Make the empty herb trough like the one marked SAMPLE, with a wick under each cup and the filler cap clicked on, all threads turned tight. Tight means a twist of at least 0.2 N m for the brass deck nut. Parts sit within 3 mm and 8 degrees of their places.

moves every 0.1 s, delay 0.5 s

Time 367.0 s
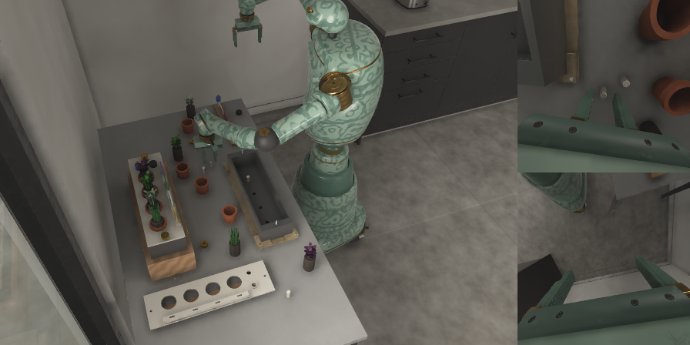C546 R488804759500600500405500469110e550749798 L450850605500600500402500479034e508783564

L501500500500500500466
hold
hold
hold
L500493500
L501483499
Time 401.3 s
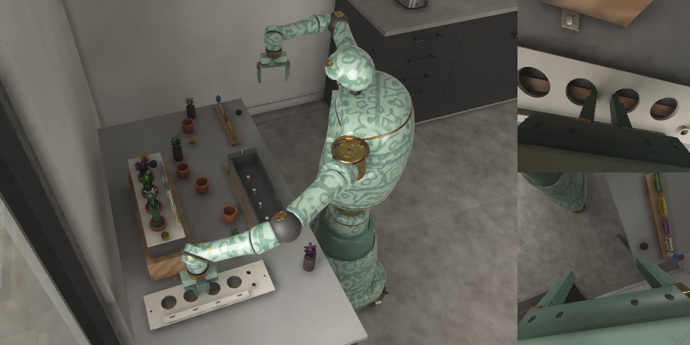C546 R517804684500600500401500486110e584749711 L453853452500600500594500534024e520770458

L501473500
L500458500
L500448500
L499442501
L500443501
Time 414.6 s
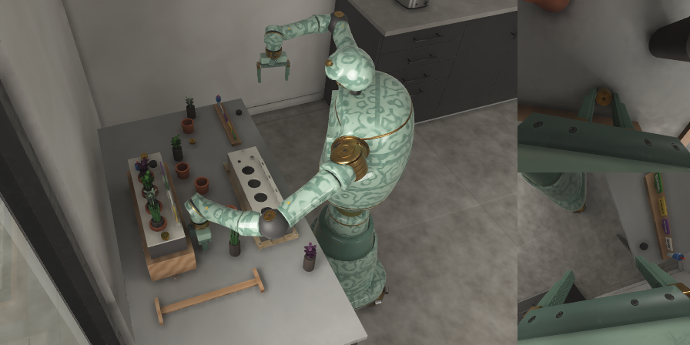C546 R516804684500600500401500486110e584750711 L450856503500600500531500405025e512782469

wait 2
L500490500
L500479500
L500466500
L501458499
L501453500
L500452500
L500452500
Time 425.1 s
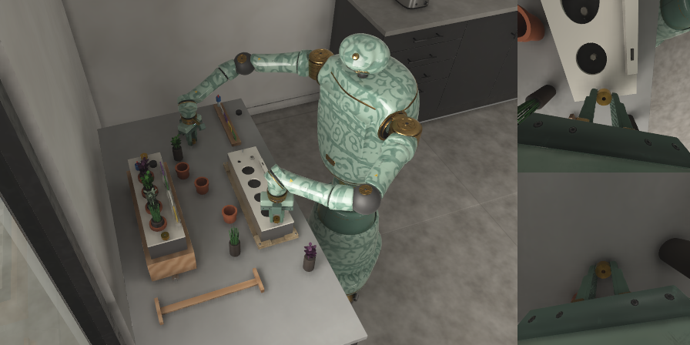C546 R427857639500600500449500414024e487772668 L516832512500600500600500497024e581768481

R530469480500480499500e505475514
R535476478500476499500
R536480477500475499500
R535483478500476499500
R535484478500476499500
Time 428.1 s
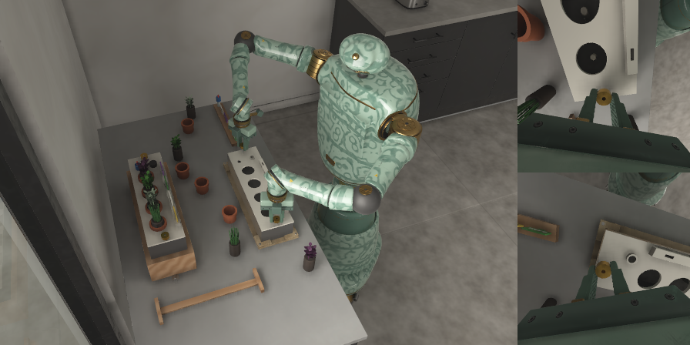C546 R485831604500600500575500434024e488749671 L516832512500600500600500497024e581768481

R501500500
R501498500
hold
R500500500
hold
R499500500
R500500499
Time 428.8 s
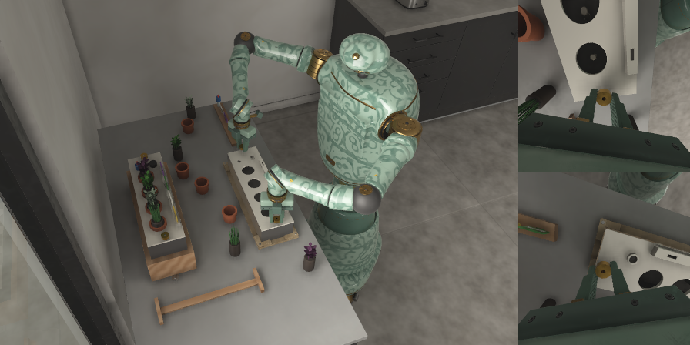C546 R485832603500600500575500434024e488750671 L516832512500600500600500497024e581768481

hold
R501500500
R502500500
hold
R502501501
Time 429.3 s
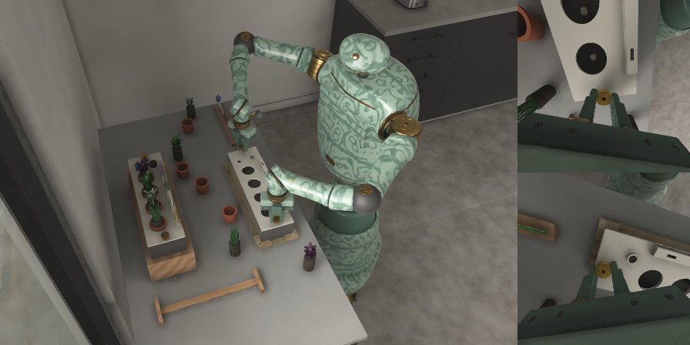C546 R485832603500600500575500434024e488750671 L516832512500600500600500497024e581768481

R502501502
hold
R501501502
hold
R501503501
hold
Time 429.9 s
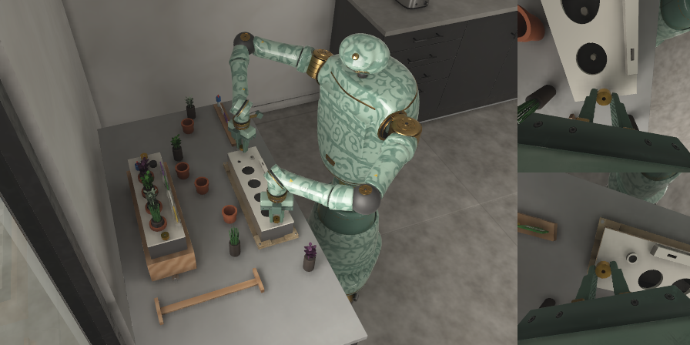C546 R484832603500600500575500434024e487750670 L516832512500600500600500497024e581768481

R502501500
hold
hold
R502504501 L501503500
R501507501500504500500 L501506500500504500500
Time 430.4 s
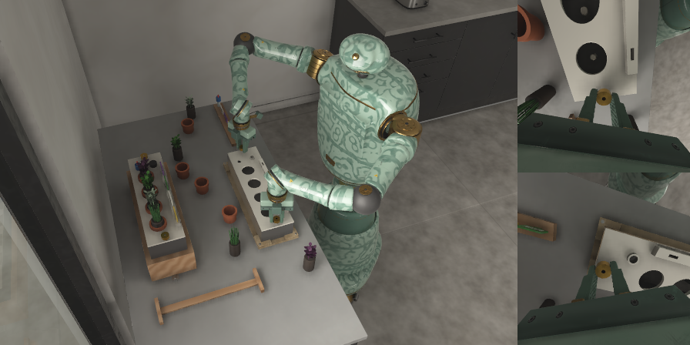C546 R484833603500600500575500434024e487750671 L516832512500600500600500497024e581768481

R501506501500523500500e499504498 L501505501500523500500
R502502501500543500500e500503502 L500501501501543500500
R502501501500553500500 L501500501501553499500e502513501
R502501500499555500500 L501500501501555499500
R502501500499556500500 L501500501501556499500
R503500500499556500500 L501500501501556499500
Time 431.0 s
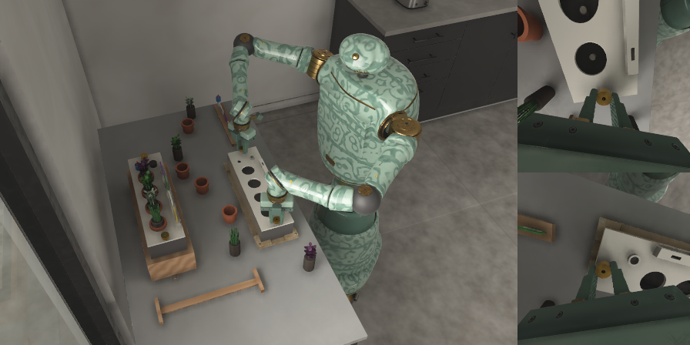C546 R484834603499600500574500432024e487751670 L516834512501600500600499494024e581769481

R503500499499556500500 L501500501501556499500
R502500499499557500500 L501500501501556499500
R502500499499556500500e500507501 L501500501501555499500
R502500499499556500500 L501500501501556499500
R502500498499555500500 L501500501501555499500
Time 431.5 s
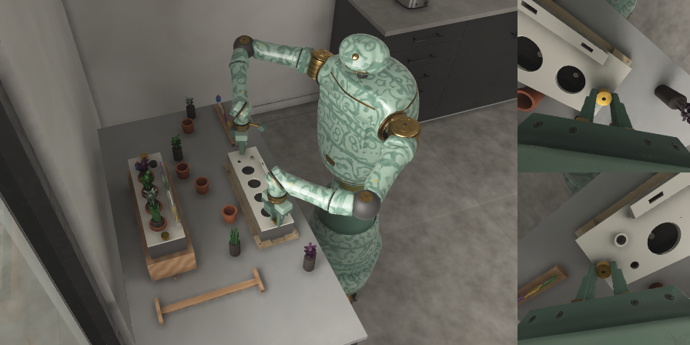C546 R484835603499600500491500400024e487755672 L516834512500600500556500417024e582775482

R501500498499555500500 L501500501501555499500
R501500498499556500500 L501500501501555499500e500514505
R501500498499556501500 L500500501501555499500
R500500498499556501500 L500500501501556499500
R500500498499555501500 L500500501501555499500
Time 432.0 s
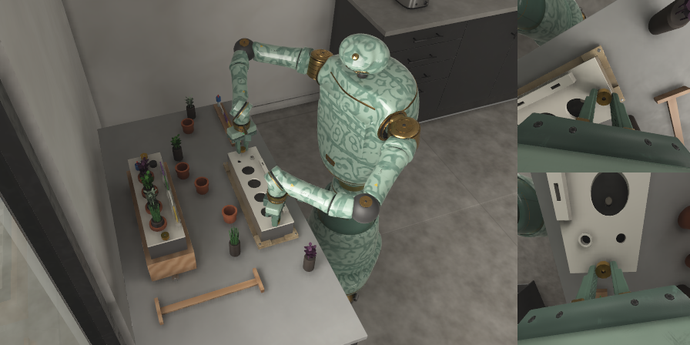C546 R484835604500600500410500457024e487759673 L516834512500600500458500409024e582780483

R500500498500556501500 L500500501501555499500
R499500498500557501500 L500500501501556499500
R499500499499555501500 L500500501501555499500
R499500499500555501500 L500500501501555499500e499513507
R499500499500556501500 L499499501501555499500
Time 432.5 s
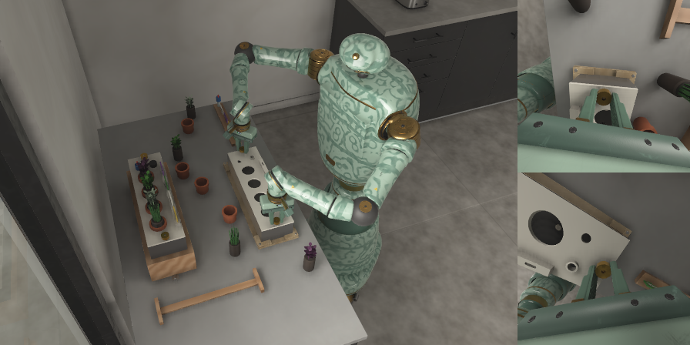C546 R485835604500600500416500554024e488764674 L516834512500600499401500489024e582786485

R499500500500555501500e501507500 L499499501501555499500
R499500500500555501500 L499499501501555499500
R499500500500556501500 L499499502501555499500
R499500501500556501500 L499499502501556500500
R500500501500555501500 L499499502501556500500
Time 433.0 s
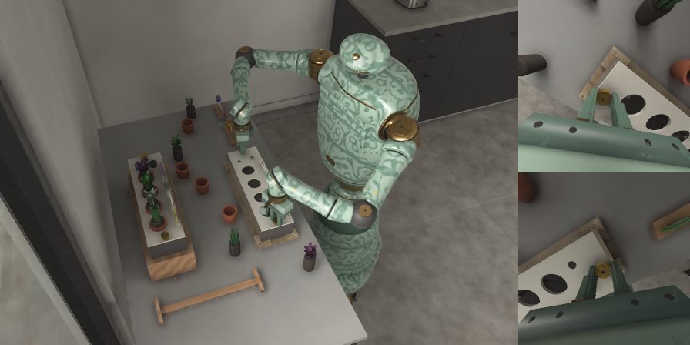C546 R485835603500600500504500600024e488770675 L516834512500600500440500580024e583792487

R500500501500555501500 L499499502501555500500
R500500501500551500500 L499499502501551500500
R500500501500533500500 L499499502501533500500
L499499503501513500500
hold
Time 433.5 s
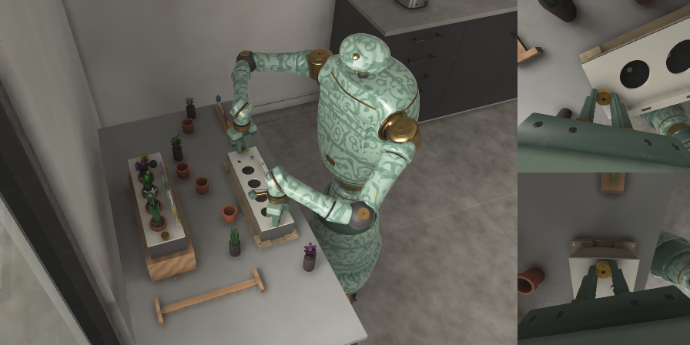C546 R485835603500600500588500548024e489775676 L516834512500600500536500593024e582798490

R501500501500500500500
hold
hold
R501500501500500500514 L499499503501476500514
R501500502 L499499503500453500500
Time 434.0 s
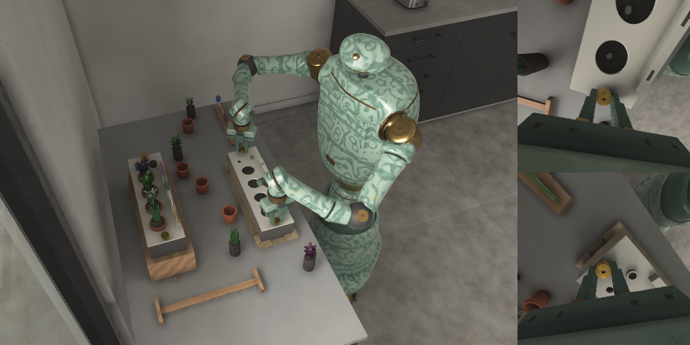C546 R485835603500600500598500480024e490779675 L516834512500600499588500547024e582802493

L499499501500444501500
R501499501500496500500 L501499499500445501500
R501499501500477500500 L502500499500445501500e501490493
R500499501500457500500 L501500500499445501500
R500500500500446500500 L500499500499444500500
R500500500500444500500e497486500 L500499500500445500500
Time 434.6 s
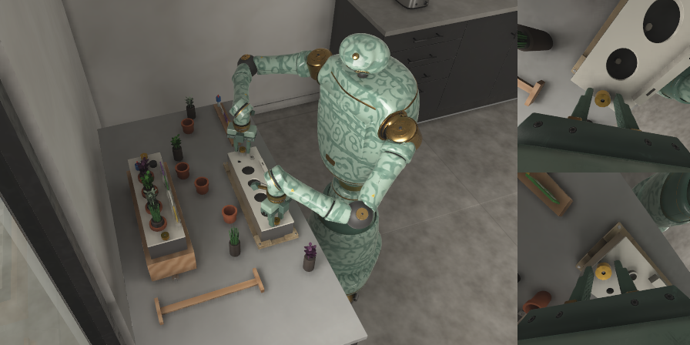C546 R485835603500600500598500480038e490779676 L516834513501600499560500580038e582799491

R501499500500445500500 L501499500500445501500
R501499500500445499500 L501499500499444501500
R501499500500445499500 L501499500499445501500e500491497
R500499500500445500500 L500500500500446501500
R500499500500444500500 L501500500500445500500
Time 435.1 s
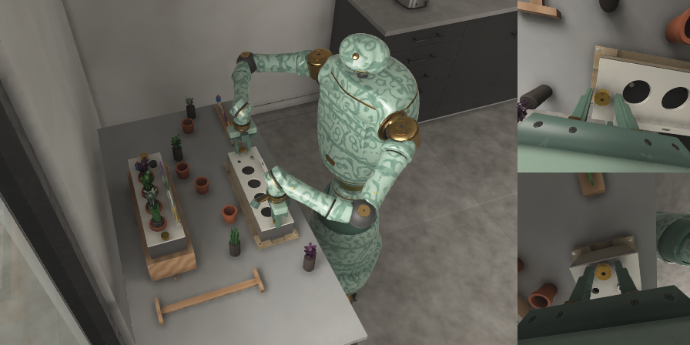C546 R485835603500600500591500542038e489776676 L516834512501600500463501593038e582792487

R501500500500445500500 L501499500499445500500
R500500500500445500500 L500499500499444500500
R500499501500445500500 L500499500500444501500
R500499500500445500500 L501499500500445501500
R501499500500445499500 L501499500499445501500e500492498
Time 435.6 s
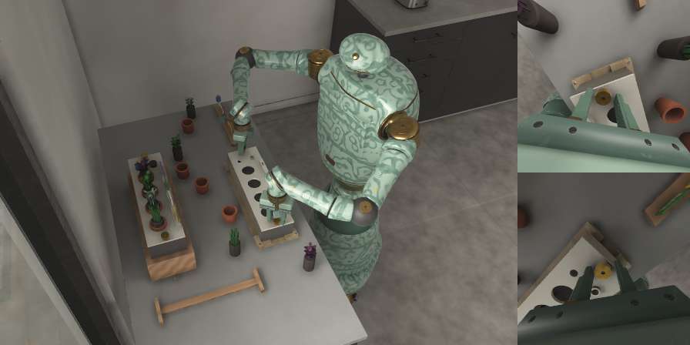C546 R485835603500600500510500599038e488770675 L516834512500600500401500516038e583787485

R501500500500445499500 L500500500499445500500
R500500500500445500500 L500500500500445500500
R500499500500445500500 L500499500500445501500
R501499501500445500500 L501499500499445501500
R500499500500445500500e499488497 L501499500499445501500
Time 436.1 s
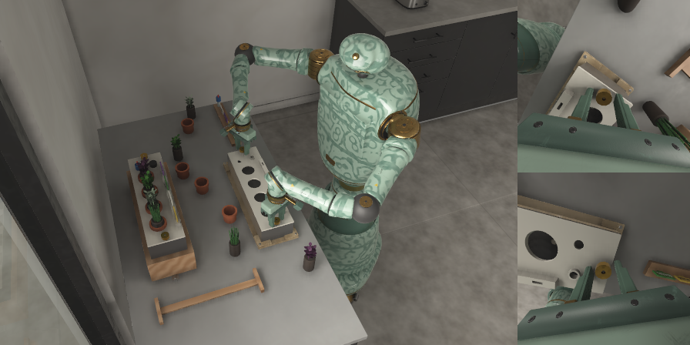C546 R485835603500600500420500560038e488765675 L516834512500600500436500423038e582780483

R500499501500445499500 L501499501500445501500
R500499500500445499500 L501499500500445500500
R501499500500446500500 L500499500500445500500
R501500500500445500500 L500499500499444501500
R500500500500444500500 L501499500499449501500
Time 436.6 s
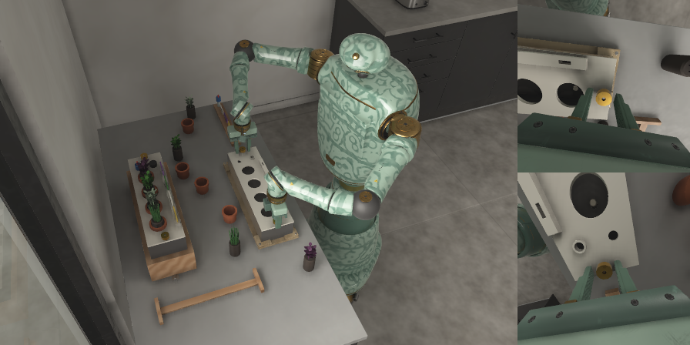C546 R485835603500600500407500462038e487761674 L516834512500600500532500405038e581775482

R500499500500445500500 L501500500500469500500
R501499501500445500500 L500500500500492500462
R501499500500444500500 L500499501500521500500
R501499500501449500500 L501499501501543500500
R500500500501468500500 L501499500501553499500
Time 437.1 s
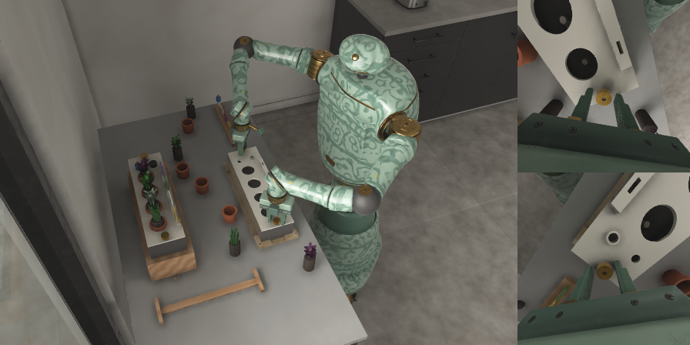C546 R485835603500600500484500401038e487756672 L516834512500600500598500478038e581768481

R500500500500492500462 L500499500500556499500
R500500501500521500500 L500499500500556499500e502514502
R501499501500544500500 L500499500501555499500
R501499501500554500500 L500499500501555499500
R501499501500556500500 L500499500501556500500
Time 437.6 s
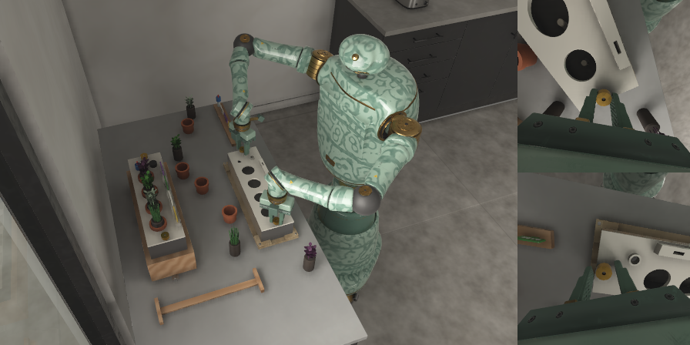C546 R485835603500600500572500431038e487752671 L516834513500600500590500456025e581769481

R500499501500556500500 L500499501501556500500
R500499501500555500500 L500499501500555500500
R500499501500556501500e500505502 L500499501500556500500
R500499501500556501500 L500499501501556499500
R500499501500556500500 L500499501501555499500
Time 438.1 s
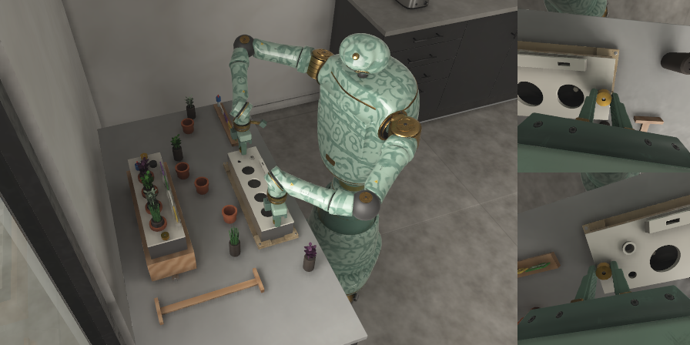C546 R485835603500600500521500402026e487753671 L516834512500600500508500400024e582775482

R501499501500556500500 L500499501501556499500
R501500501500555500500 L500499502501555499500
R501499502500555500500 L500499502501555499500
R501499502500555501500 L500499502501555499500e500514505
R501499502500556501500 L500499502501555499500
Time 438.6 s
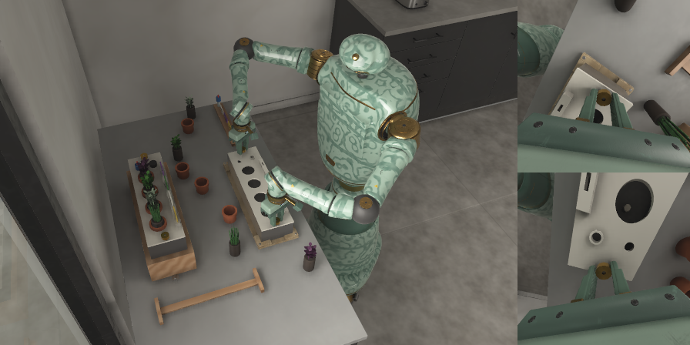C546 R485835603500600500427500431025e487757672 L516834512500600500419500442024e582781483

R501499502500555500500 L500499502501555499500
R501499502500556500500 L500499502501556499500
R501499502500555501500e501506501 L500499502501555499500
R501499501500555500500 L500499502501555499500
R501499501500555500500 L500499502501555500500
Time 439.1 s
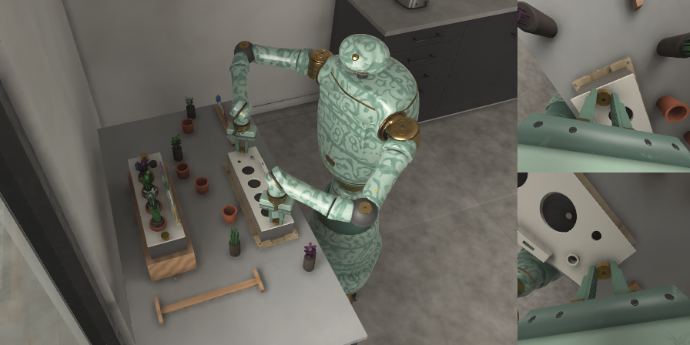C546 R485835603500600500404500527024e487762674 L516834512500600500408500539024e582787484

R501499502500555500500 L500499502501555500500e499513507
R501499502500556500500 L500499502501556499500
R501499502500555500500 L500499502501555499500
R501499501500555500500 L500499502501555500500e499513509
R501499501500554500500 L500499502501551500500
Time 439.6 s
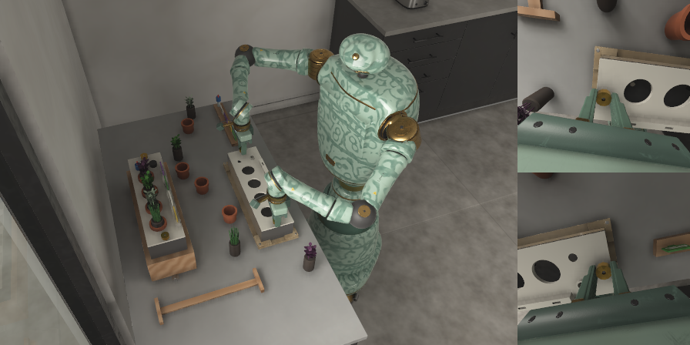C546 R485835603500600500473500596024e488767675 L516834512500600500486500599024e582792487

R501499501500555500500 L499499502501532500500
R501499501500555500500 L499499502501512500500
R501499501500555500500
R501499501500552500500e501506499
R501499501501532500500
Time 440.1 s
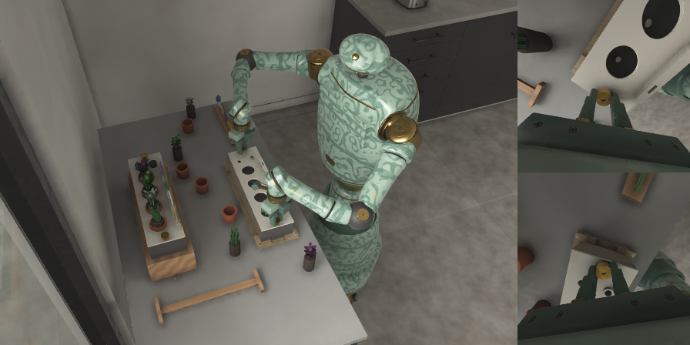C546 R485835603500600500569500573024e489773676 L516834512500600499577500564024e582799491

R501499501501512500500
R501499501500502500500
hold
hold
R501499501500477500514 L500499502500477500514
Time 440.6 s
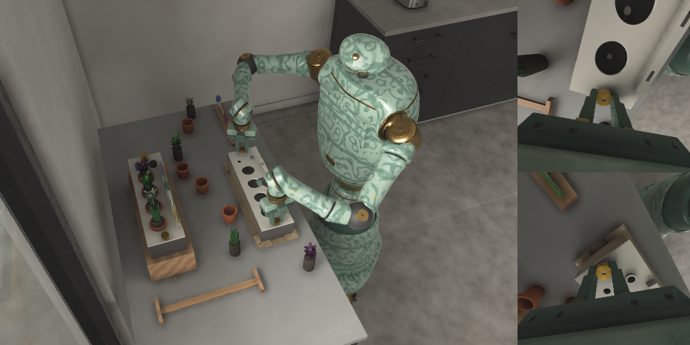C546 R485835603500600499599500485024e490778676 L516834512500600499588500547024e582801492

R501499501500454500500 L500499502500454500500e500491494
R501499501500444500500 L500499501500445501500
R500499500500444500500 L501499500500445501500
R500499500500444500500 L501499499500444501500
R500499500500445500500 L501500500500444500500e501489494
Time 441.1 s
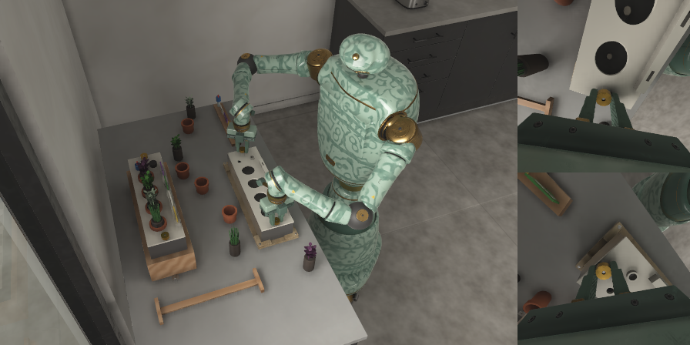C546 R485835603500600500599500483024e490778676 L516834512500600500586500550027e582801492

R501500500500446500500 L501500500499445500500
R501500500500444500500 L501499500499445501500
R500499500500444500500 L501499500499445501500
R500499500500446500500 L500499500500446501500
R500499501500446500500 L500499500500445501500e500492497
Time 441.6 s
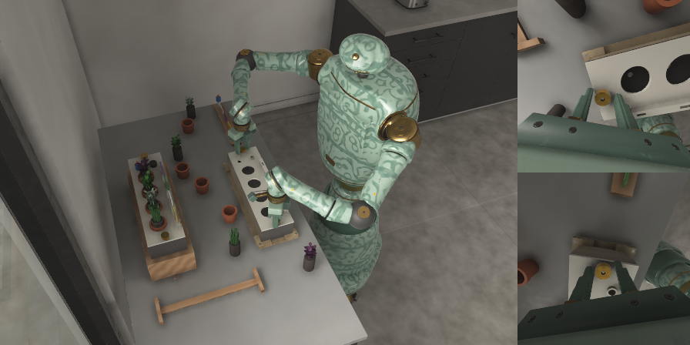C546 R485835603500600500566500575038e489773676 L516834512500600500503500600038e582794488

R501499500500445500500 L501499500500445500500
R501499500500445500500 L501499500499446500500
R501499500500444500500 L500500500499445500500
R500500500500445500500 L500500500499445501500
R500500500500445499500 L501499500500444501500
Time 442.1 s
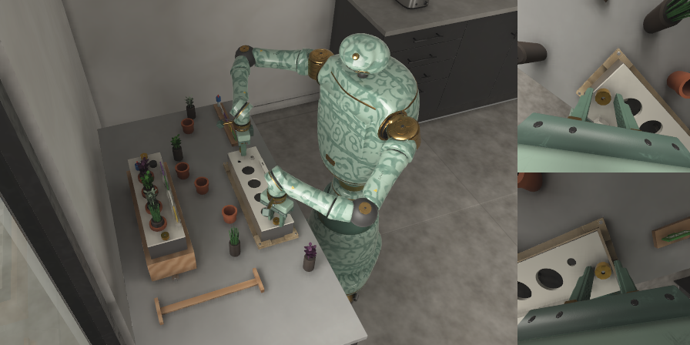C546 R485835603500600500470500595038e488768675 L516834512500600500416500554038e582788485

R500499500500445500500 L501499500500444501500
R501499500500446500500e499488497 L500499500499445500500
R500499500500444500500 L500499501499445500500
R500499500500445500500 L501499501500446501500
R501499500500445500500 L501499500500445501500e501493498
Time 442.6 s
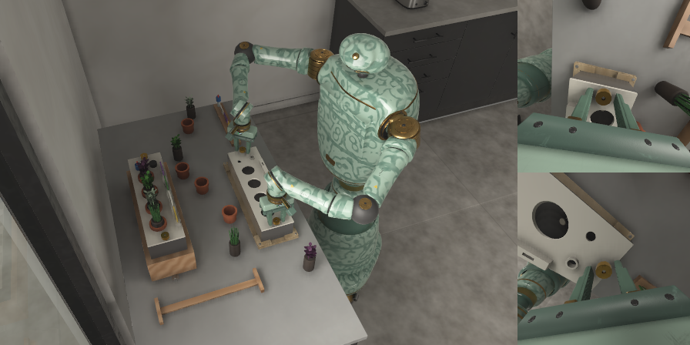C546 R485835603500600500403500523038e488763674 L516834512500600500410500456038e582782483

R501499500500445500500 L501499500499445501500
R501500500500446499500 L500500500499445500500
R500500501501445499500 L500499500500444501500
R500499501500445500500 L501499500500445501500
R500499500500445500500 L501499500499445501500
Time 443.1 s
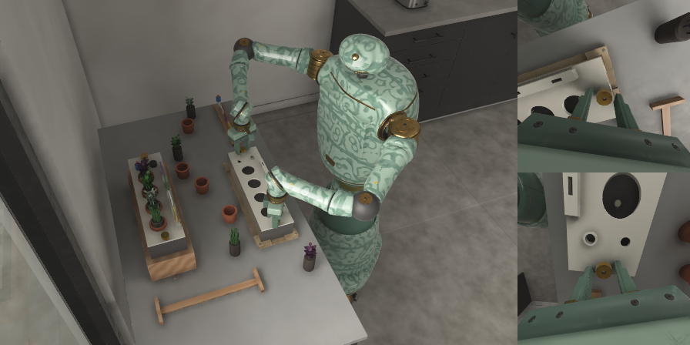C546 R485835603500600500430500428038e487758673 L516834513500600500492500400038e582776482

R501499500500445500500 L500499500499445500500
R500499500500448500500 L500499500500449500500
R500500500500468500500 L500499500500468501500
R501500500500492500462 L501500500500492501462
R501500501500521500500 L501500501500521500500
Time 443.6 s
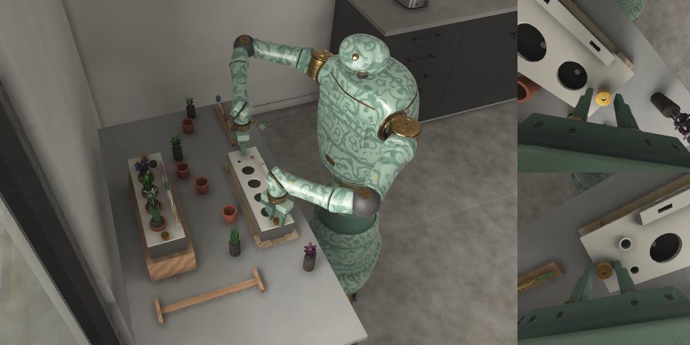C546 R485835603500600500524500403038e487754672 L516834512500600500581500441038e581771481

R500499501500544500500 L501500501500544499500
R500499500500554500500e500504502 L501500501501554499500
R500499500500556501500 L501500501501556499500e502515501
R500499501500556500500 L500500500501556499500
R500499501500555500500 L500500500501555499500
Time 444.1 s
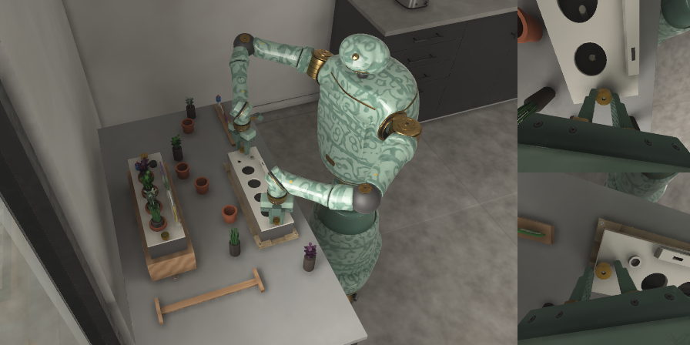C546 R485835603500600500571500430026e487751670 L516834512500600500600500491026e580767481

R500499501500554500500 L500500500500554499500
R500499501500556500500 L500500500500555500500
R500499501500556500500 L500500501501556500500
R500499501500555500500 L500500501501555499500
R500499502500556500500 L500500501501556499500
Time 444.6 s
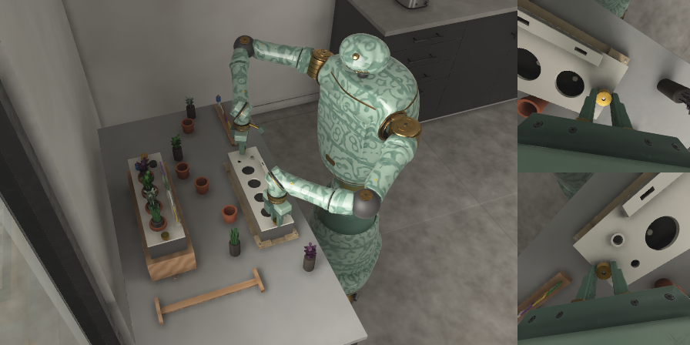C546 R485835603500600500480500402024e487755672 L516834512500600500547500412024e581773482

R500499502500555500500 L500500501501555499500
R501499502500555500500 L500499501501555500500
R501499502500555500500 L500499501501555500500
R501499502500555500500e500505502 L500499502501555499500e500514504
R501499502500555500500 L500499502501554499500
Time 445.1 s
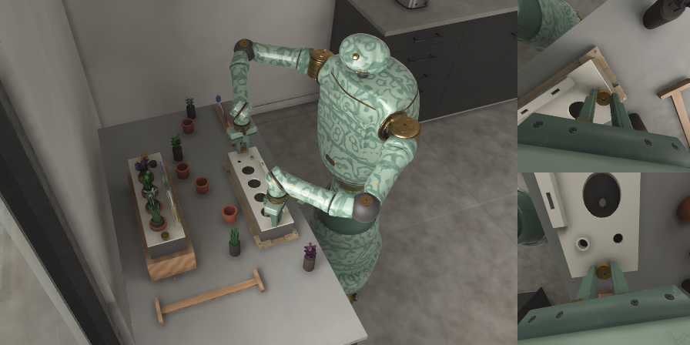C546 R485835603500600500406500467024e487760673 L516834512500600500449500414024e582778482

R501499502500554500500 L500499502501554499500
R501499502500555500500 L500499502501555499500
R501499502500556500500 L500499502501556499500
R502499502500556500500 L500499502501556499500
R502499501500555500500 L500499502501555499500
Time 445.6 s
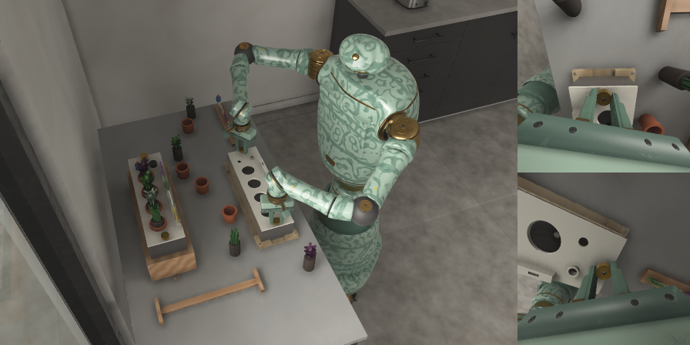C546 R485835603500600500423500564024e488764675 L516834512500600500400500500024e582784484

R502499501500555500500 L500499502501555500500e500514507
R502499501500555500500 L500499502501556500500
R502499501500555500500 L500499502501556500500
R501499501500555500500 L500499502501555499500
R501499501500555500500 L500499502501555499500
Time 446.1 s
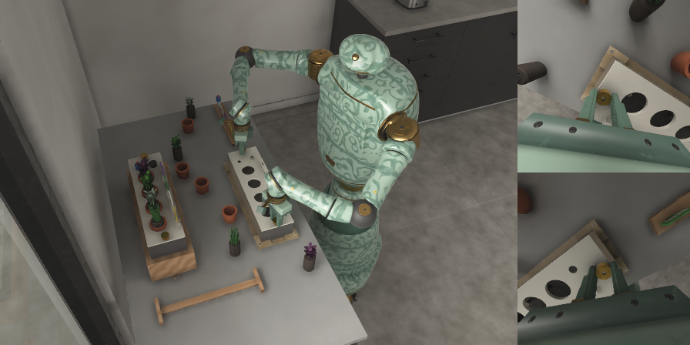C546 R484835603500600499514501599024e488769676 L516834512500600500447500585024e582790486

R501499501500555500500 L500499502501555499500e499514510
R501499501500551500500 L500499502501551500500
R501499501500532500500 L500499502501532500500
L500499502501512500500
R501499501501502500500
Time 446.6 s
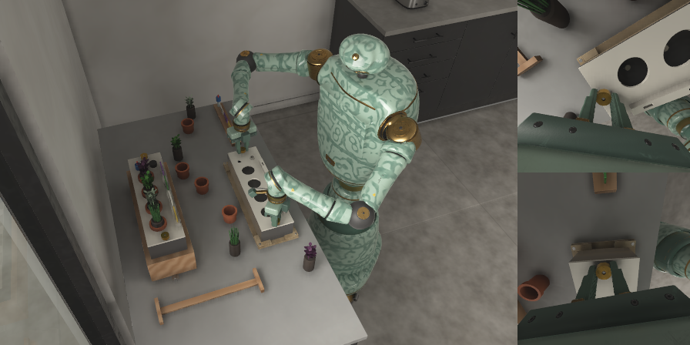C546 R485835603500600499592500539024e489775676 L516834512500600499546500589024e582796489

hold
hold
R501499501500477500514 L500499502501477500514
R501499501500454500500 L500499502500454500500
R500499500500445500500e497485499 L500499500500445501500e500489492
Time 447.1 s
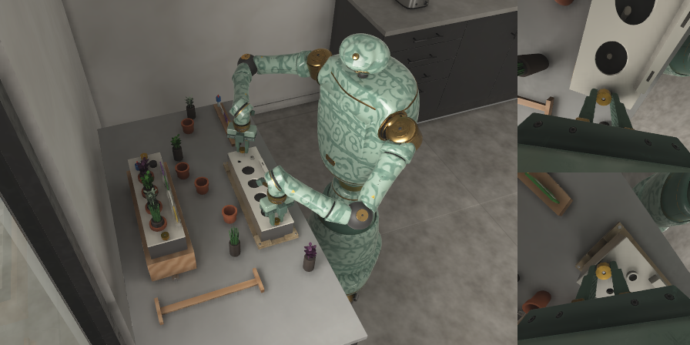C546 R485835603500600500598500480024e490779676 L516834512500600499588500547024e582801492

R500499500500444500500 L501499500500444501500
R500499500500445500500 L501499500500445501500
R501499500500445500500 L501499500499445501500
R500499500500445500500 L501499500499445500500e500490495
R500499500500445500500 L500499500500445501500
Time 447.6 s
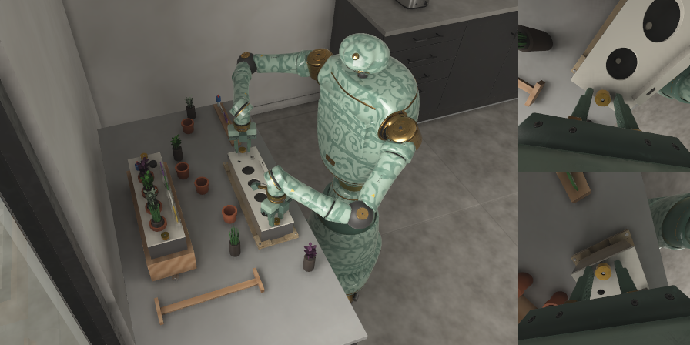C546 R485835604500600500597500523038e490777676 L516834513500600499561500580038e582798491

R500499500500446500500 L500500500500445501500
R501499500500445500500 L501499500499445501500
R501499501500445500500 L501499500499445500500
R501500500500445500500 L500499500500445500500
R500500500500445500500 L500499500500445501500e500492497
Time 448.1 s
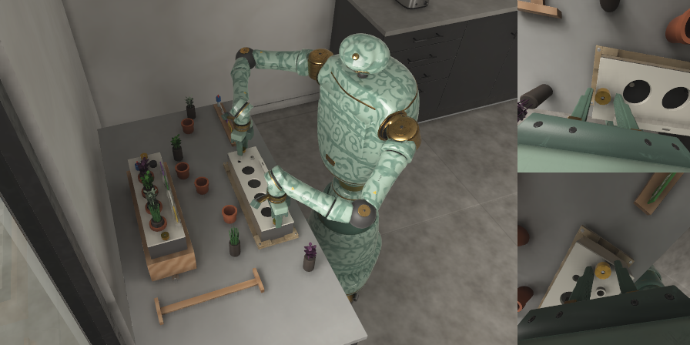C546 R485835603500600500530500595038e488771676 L516834513500600500463500593038e582792487

R500499500500445500500 L501499500499445501500
R500499500500445500500e499487497 L501500500499445500500
R501499500500445500500 L500499500500445501500
R501499500500445500500 L501500500500445501500
R501500501500445500500 L501499500499444501500
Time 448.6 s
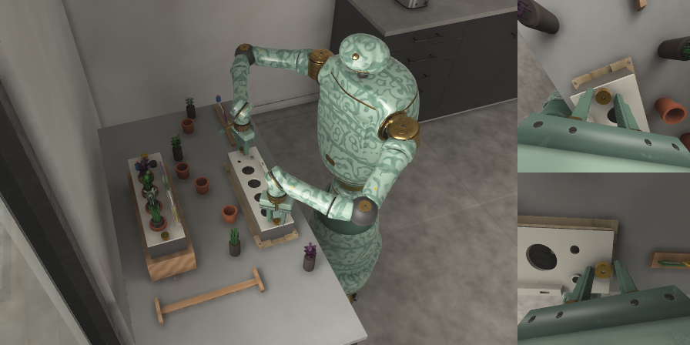C546 R485835603500600500434500575038e488766675 L516834512500600500401500516038e582785484

R500499500500445500500 L500499500499444500500
R500499500501444500500 L500499500500445500500
R500499500501444500500 L501499500500445501500
R501500500500445499500 L501499500499444501500e501493498
R501500500500446499500 L501500500499445501500
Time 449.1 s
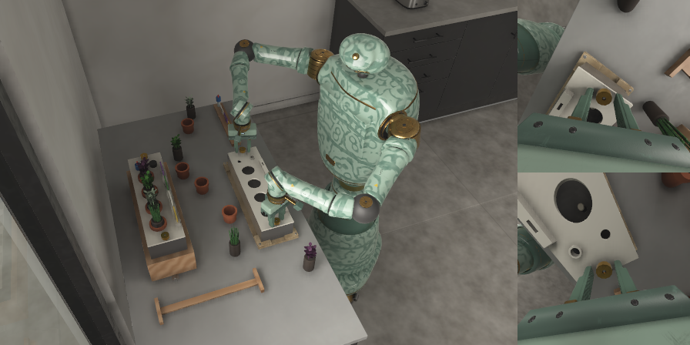C546 R485835603500600500402500483038e487761674 L516834512500600500435500424038e582780483

R500499501500444500500 L500500501500445501500
R500499500500445500500 L500499500500445501500
R501499500500445500500 L501499500500445500500
R500500500500445500500 L501499500500445500500
R500499500500448500500 L500499500499448500500
